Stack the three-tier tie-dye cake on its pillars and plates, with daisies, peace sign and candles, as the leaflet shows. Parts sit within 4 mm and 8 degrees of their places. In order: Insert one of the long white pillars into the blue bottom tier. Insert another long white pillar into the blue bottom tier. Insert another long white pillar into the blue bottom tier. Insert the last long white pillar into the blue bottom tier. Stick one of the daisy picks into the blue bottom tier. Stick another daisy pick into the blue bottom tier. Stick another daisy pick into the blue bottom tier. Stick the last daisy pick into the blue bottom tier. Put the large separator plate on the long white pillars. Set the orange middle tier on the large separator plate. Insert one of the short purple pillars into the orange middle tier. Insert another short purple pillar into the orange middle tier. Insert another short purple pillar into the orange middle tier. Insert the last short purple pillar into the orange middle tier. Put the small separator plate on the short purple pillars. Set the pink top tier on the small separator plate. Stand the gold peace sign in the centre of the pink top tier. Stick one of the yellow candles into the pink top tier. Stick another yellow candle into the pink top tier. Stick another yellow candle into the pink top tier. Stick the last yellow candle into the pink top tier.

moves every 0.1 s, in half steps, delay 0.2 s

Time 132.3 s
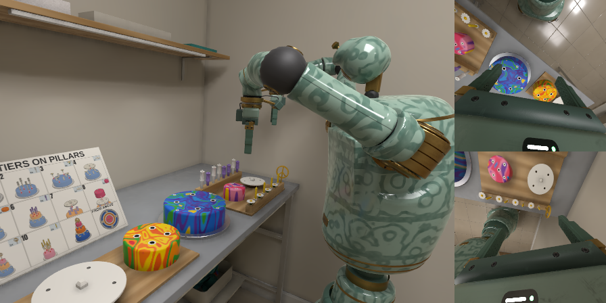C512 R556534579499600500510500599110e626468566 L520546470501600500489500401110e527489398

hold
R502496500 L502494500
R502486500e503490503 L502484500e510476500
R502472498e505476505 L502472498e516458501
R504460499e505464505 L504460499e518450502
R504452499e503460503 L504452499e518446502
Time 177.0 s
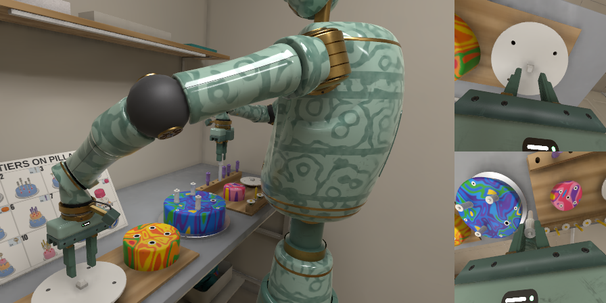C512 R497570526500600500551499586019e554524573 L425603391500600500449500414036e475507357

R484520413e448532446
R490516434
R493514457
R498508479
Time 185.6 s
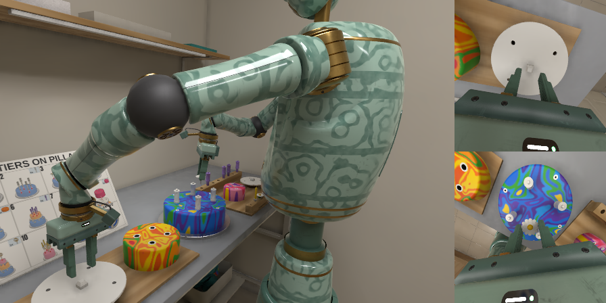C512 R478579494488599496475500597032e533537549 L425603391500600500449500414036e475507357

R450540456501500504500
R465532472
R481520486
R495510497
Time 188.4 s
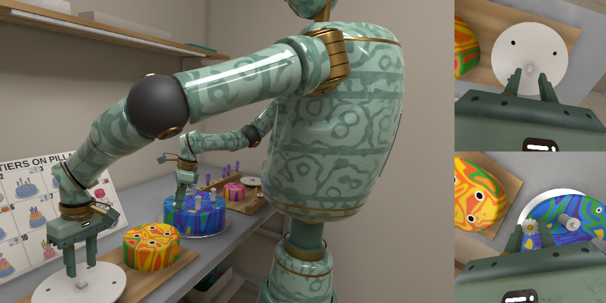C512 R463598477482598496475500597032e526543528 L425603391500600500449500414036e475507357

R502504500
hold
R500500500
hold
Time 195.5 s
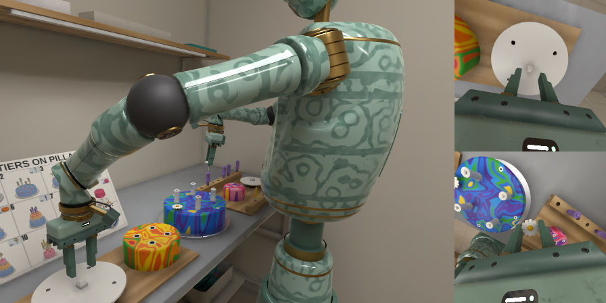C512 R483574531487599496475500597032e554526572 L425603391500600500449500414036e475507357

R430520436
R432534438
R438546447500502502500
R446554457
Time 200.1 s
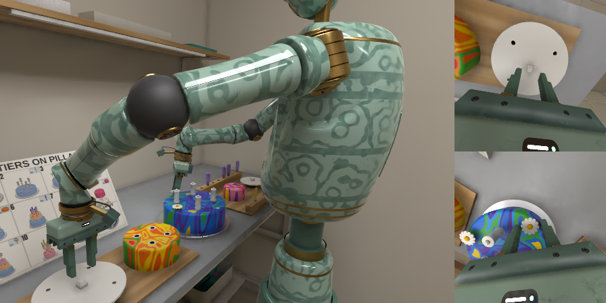C512 R455600511484598493476503597042e530539544 L425603391500600500449500414036e475507357

R518436510
R540428523
R563436538500500498500
R580452548
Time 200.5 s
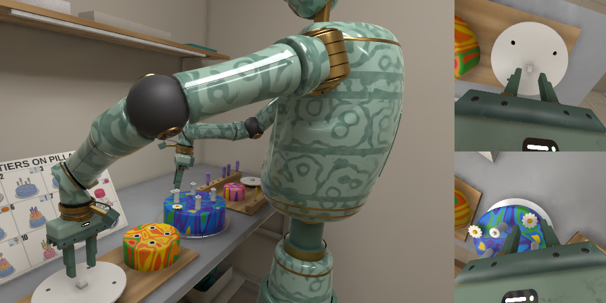C512 R456591512483598493476503597042e531537548 L425603391500600500449500414036e475507357

R588468554500500498500e574482565
R594484556e583482559
R595496554501500496500
R597506552
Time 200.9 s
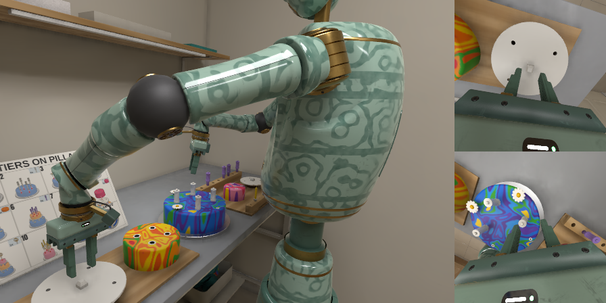C512 R472580522483598494476502597042e543532562 L425603391500600500449500414036e475507357

R599512551
R600514549500500498500
R600516549
R598518546
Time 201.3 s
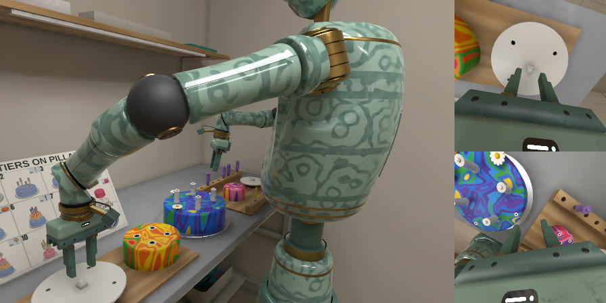C512 R493580533484599494476502597042e563526574 L425603391500600500449500414036e475507357

R598520546500498498500
R598522546
R599522544500500498500
R599522542
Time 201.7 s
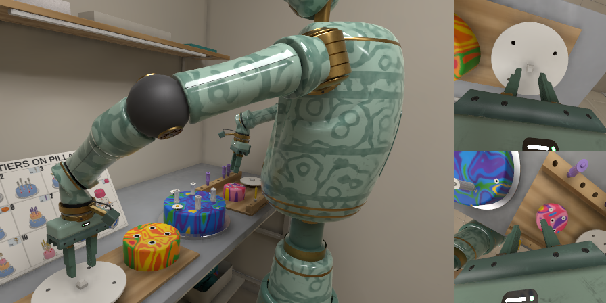C512 R515584543485599495475501597042e582509582 L425603391500600500449500414036e475507357

R599524542500500498500
R593526541500500498500
R588526538
R573524530
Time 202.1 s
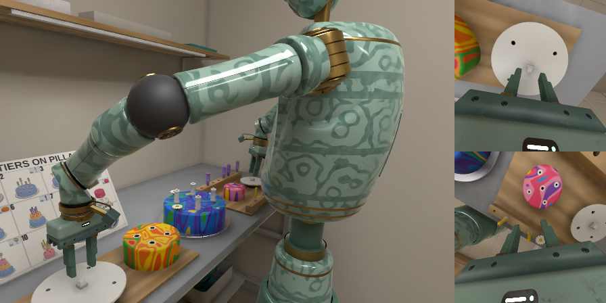C512 R536590553486599496475500597042e589487585 L425603391500600500449500414036e475507357

R553520522500500498500
R530512513
hold
hold
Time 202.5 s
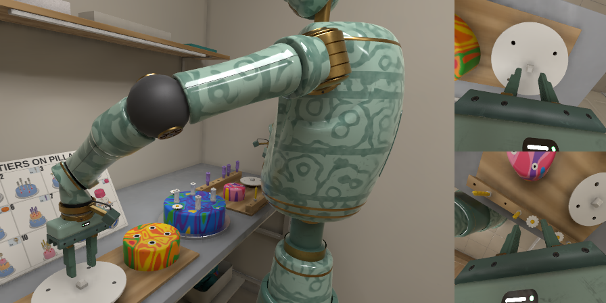C512 R552595560486599497475500597042e589479585 L425603391500600500449500414036e475507357

hold
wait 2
R498500500
hold
hold
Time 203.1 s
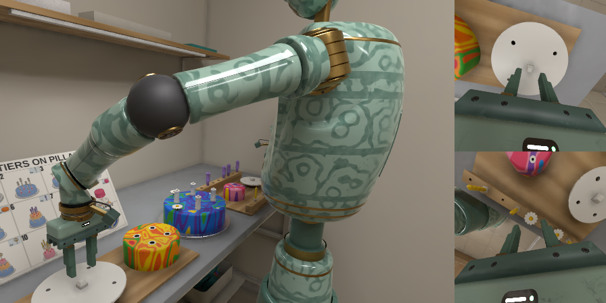C512 R553595561487599497475500597042e589479585 L425603391500600500449500414036e475507357

R500502500
R500516500
R500532500
R500546500
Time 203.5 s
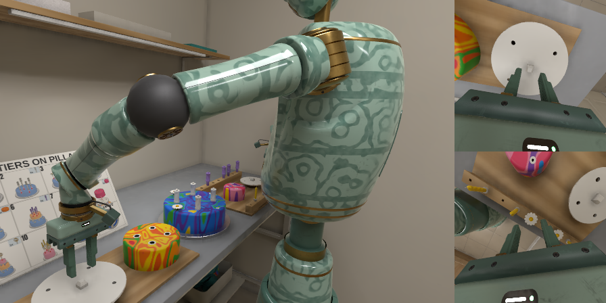C512 R552596561487599497475500597042e589479585 L425603391500600500449500414036e475507357

R500554500
R500546500
R498534498
R498518498
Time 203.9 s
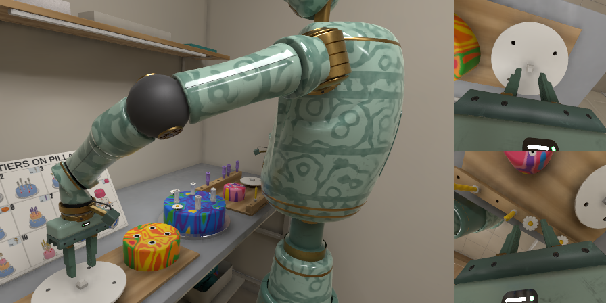C512 R552605561487599497475500597042e590490584 L425603391500600500449500414036e475507357

hold
hold
hold
hold
R502500500500500500485
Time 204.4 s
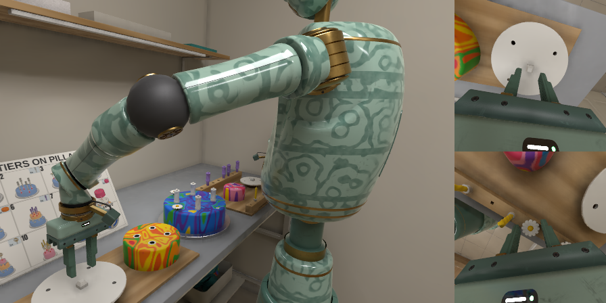C512 R552610561487599497475500597042e591495583 L425603391500600500449500414036e475507357

hold
hold
hold
R500488500500500500493
R500470500500500500504
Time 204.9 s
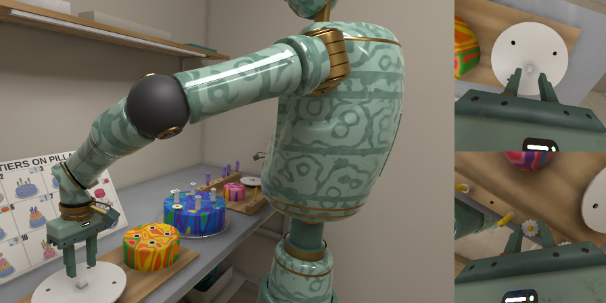C512 R552610561487599497475500597032e591495583 L425603391500600500449500414036e475507357

R500452500
R500436500
R488430499
R470428496
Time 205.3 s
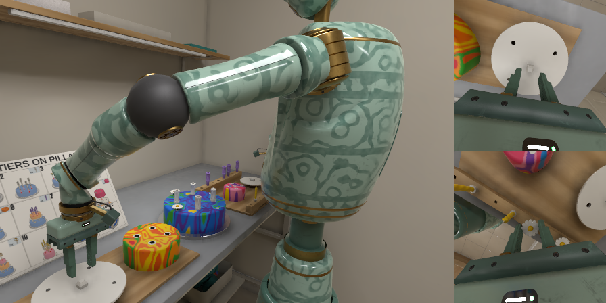C512 R552604561487599497475500597032e590488584 L425603391500600500449500414036e475507357

R447438488
R422458481
R409476474
R407482467
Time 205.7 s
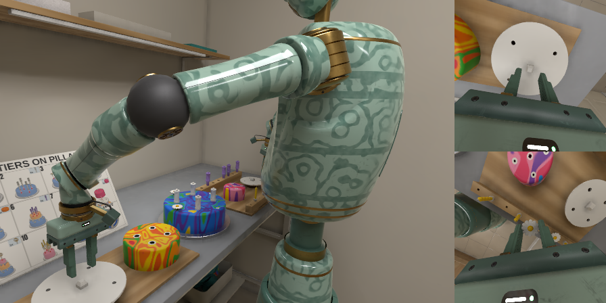C512 R546589560487599497475500597032e588476584 L425603391500600500449500414036e475507357

R409486459
R412486452
R418486443502502502500
R427484433
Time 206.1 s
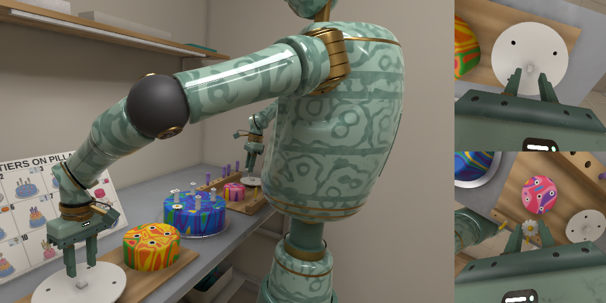C512 R526585552487599496475501597032e588494584 L425603391500600500449500414036e475507357

R439482425502500500500
R447478417
R458480413
R469484409
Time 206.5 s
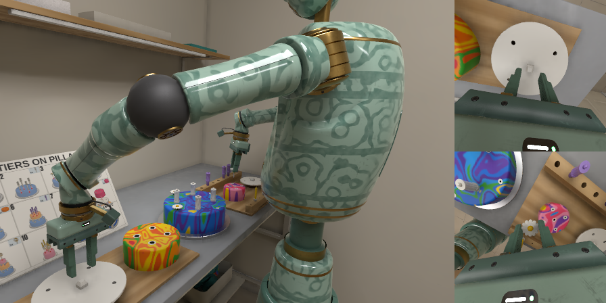C512 R510582538487599496476500597032e578520578 L425603391500600500449500414036e475507357

R476488405
R483494402
R487504401
R489518403
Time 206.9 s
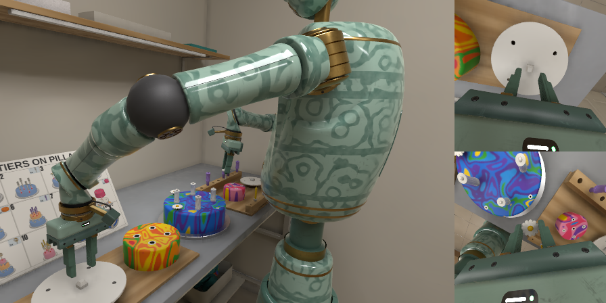C512 R502578518487599497476500597032e562533568 L425603391500600500449500414036e475507357

R487530411
R485540421498500502500
R487542440
R492536463
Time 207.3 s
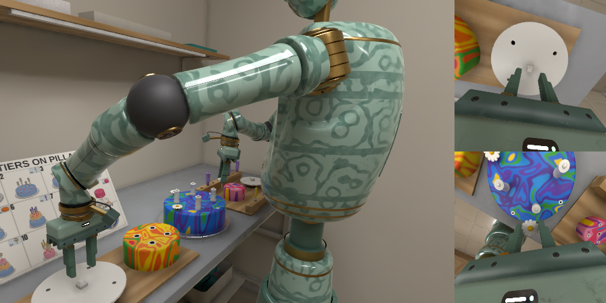C512 R499582497487599497476499597032e549542554 L425603391500600500449500414036e475507357

R495524485
hold
R502502500
hold
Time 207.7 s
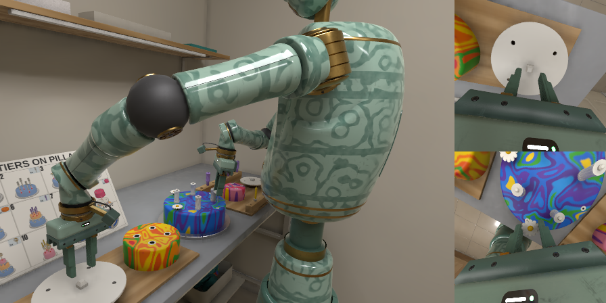C512 R496590488486599497476500597032e547547546 L425603391500600500449500414036e475507357

hold
R500502500
R503504497500500502500
R504506493
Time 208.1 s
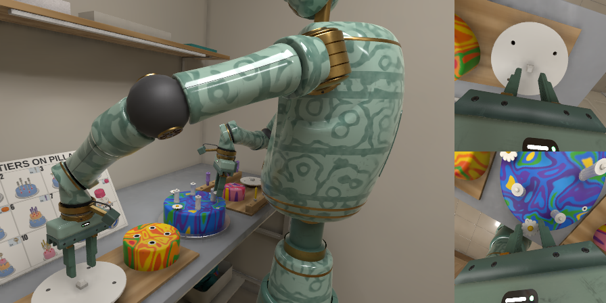C512 R496590488486599496476500597032e547547546 L425603391500600500449500414036e475507357

R504508493501500504500
R503508495499500504500
R503508495499500504500
R504508493499500504500
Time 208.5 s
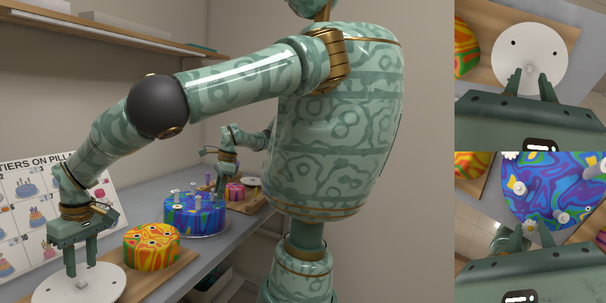C512 R497592487484599497476499597032e548548545 L425603391500600500449500414036e475507357

R501506494
R498504498
R498506500
R500506500
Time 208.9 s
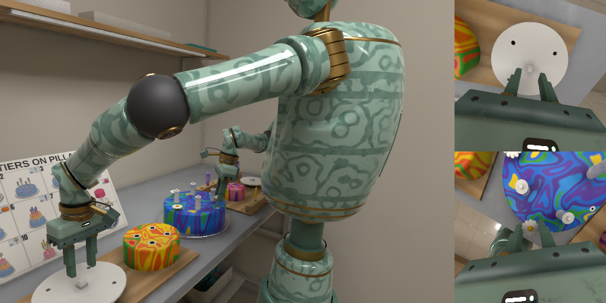C512 R497594486482598496476500597032e550549545 L425603391500600500449500414036e475507357

R500506500
R500506500
R502508500
R502510500
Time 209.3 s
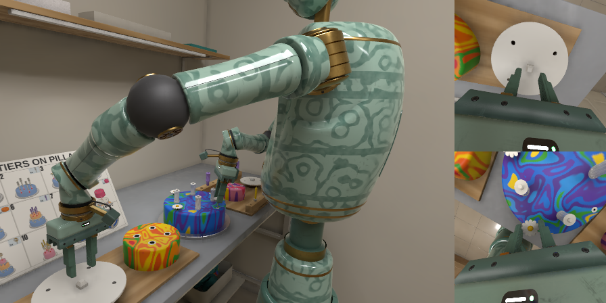C512 R497595486482598496476500597032e550549545 L425603391500600500449500414036e475507357

R502512500
R500510500
R500510500
R500510498
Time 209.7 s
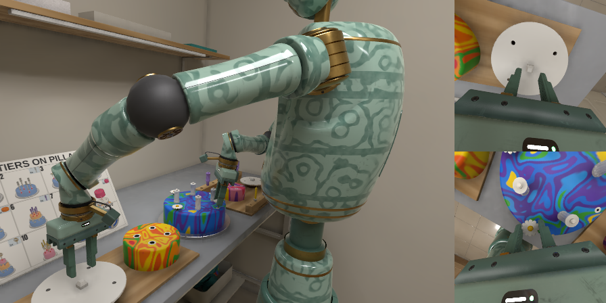C512 R497598486482598496476500597032e551550544 L425603391500600500449500414036e475507357

R502510498
R502508500
hold
hold
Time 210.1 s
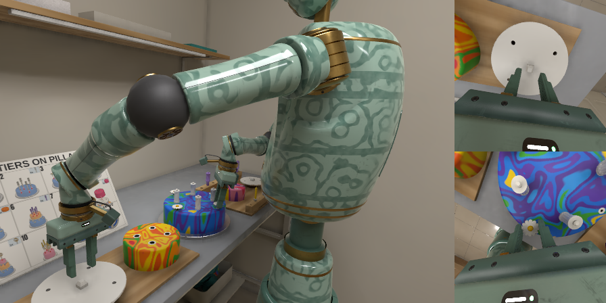C512 R497600486482598496476500597032e551550544 L425603391500600500449500414036e475507357

hold
R502500500500500500510
hold
hold
R500498500
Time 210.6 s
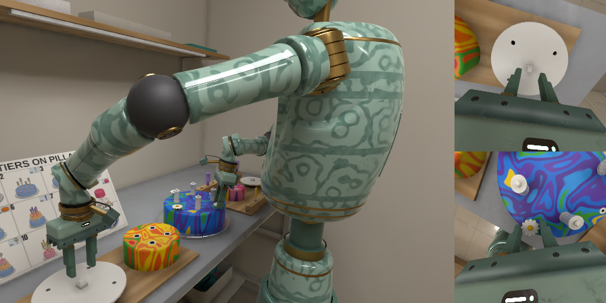C512 R497600486482598496476500597043e551550544 L425603391500600500449500414036e475507357

R498492500
R500482500
R503462507
R506438520
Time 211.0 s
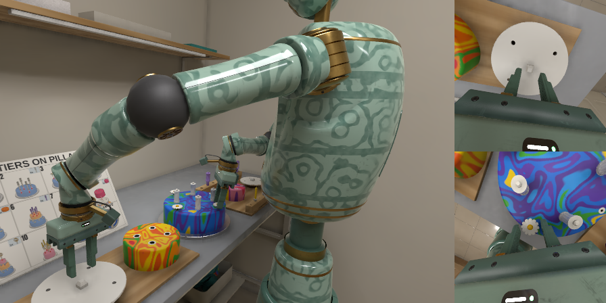C512 R497599486482598496476500597042e551550544 L425603391500600500449500414036e475507357

R511432543
R515444573
R518462596500500498500e537458572
R518478606e554452573
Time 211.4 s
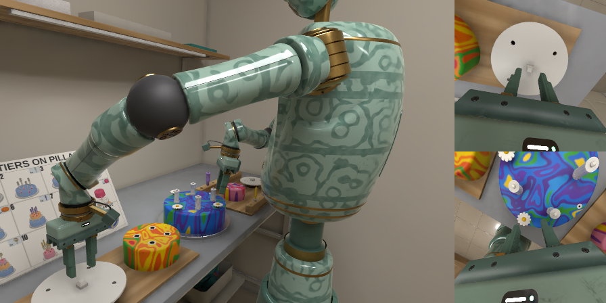C512 R499587492482598496475500597042e551547549 L425603391500600500449500414036e475507357

R517490608503500497500
R517496608
R521498607
R530498607
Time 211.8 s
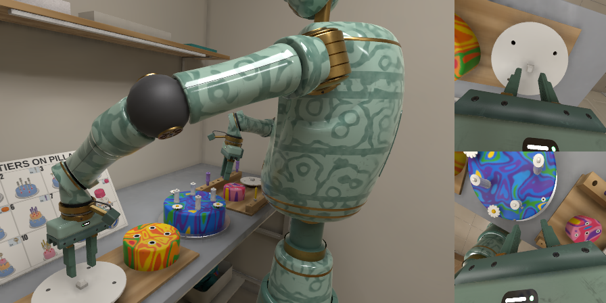C512 R502582515483599496475500597042e561536565 L425603391500600500449500414036e475507357

R541498601500500498500
R553500594
R565502584
R575506578
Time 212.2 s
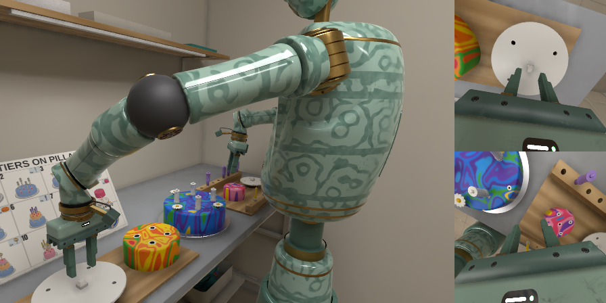C512 R510582537484599496476500597042e576520578 L425603391500600500449500414036e475507357

R581510571500500498500
R584512566
R586516564498500498500
R587518562
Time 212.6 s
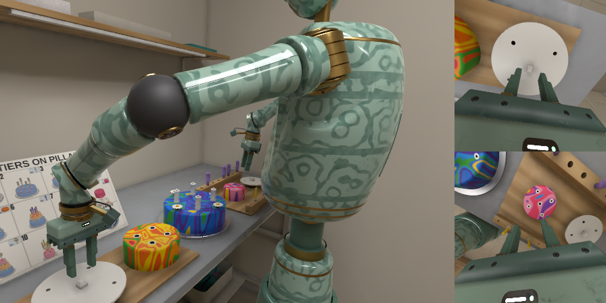C512 R526583554485599497476499597042e587494584 L425603391500600500449500414036e475507357

R588522558
R590524559498500498500
R586526556
R583528553
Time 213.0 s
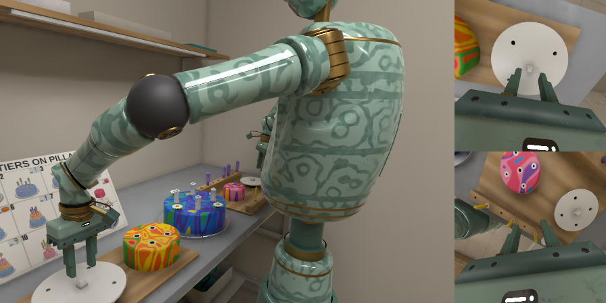C512 R545588568485599497475500597042e588473584 L425603391500600500449500414036e475507357

R568528544
R549524529
R527514516
R511506506
